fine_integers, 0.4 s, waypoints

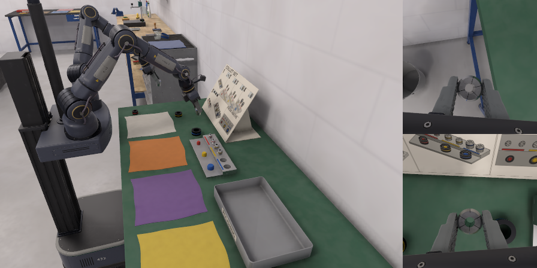R 624 -108 971, 38 5 -92, 12 -99 0, 32. L 488 333 984, 47 -14 -87, -27 -96 1, 32. Base. Camera 264 -1370 1596, 25 82 -51, 96 -29 0
62438,-10819,97054,-30514,-1769,-6049,3203,48843,33308,98397,29428,-4045,7605,3174,0,0,0

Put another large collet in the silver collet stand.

61346,-26783,96879,-30977,2435,-6133,36,48834,33285,98447,29432,-4046,7613,0,-6,8,1
